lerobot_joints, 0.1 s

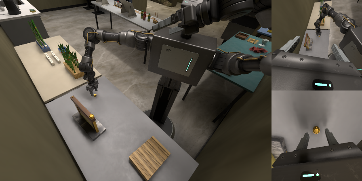R joints 79 83 -125 99 -45 -8 10, 295 -593 49, 0 0 -100, -100 -6 0, 55. L joints 125 19 -60 98 -57 37 -89, 362 -69 751, -10 -82 -57, -88 34 -33, 110. Torso joints 865. Base. Camera 857 29 944, -63 -25 -74, -42 91 6
{"right_j1.pos": 79.3, "right_j2.pos": 82.9, "right_j3.pos": -124.8, "right_j4.pos": 99.3, "right_j5.pos": -45.4, "right_j6.pos": -8.1, "right_j7.pos": 10.0, "right_grip.pos": 50, "left_j1.pos": 125.2, "left_j2.pos": 19.3, "left_j3.pos": -60.4, "left_j4.pos": 97.5, "left_j5.pos": -56.7, "left_j6.pos": 37.3, "left_j7.pos": -89.4, "left_grip.pos": 100, "t1.pos": 865.4, "forward.pos": 0.0, "left.pos": 0.0, "turn_left.pos": 0.0}

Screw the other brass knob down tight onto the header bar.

{"right_j1.pos": 76.1, "right_j2.pos": 80.7, "right_j3.pos": -125.7, "right_j4.pos": 96.9, "right_j5.pos": -41.2, "right_j6.pos": -7.7, "right_j7.pos": 10.0, "right_grip.pos": 50, "left_j1.pos": 125.2, "left_j2.pos": 19.3, "left_j3.pos": -60.4, "left_j4.pos": 97.6, "left_j5.pos": -56.7, "left_j6.pos": 37.3, "left_j7.pos": -89.4, "left_grip.pos": 100, "t1.pos": 865.4, "forward.pos": 0.0, "left.pos": 0.0, "turn_left.pos": 0.0}
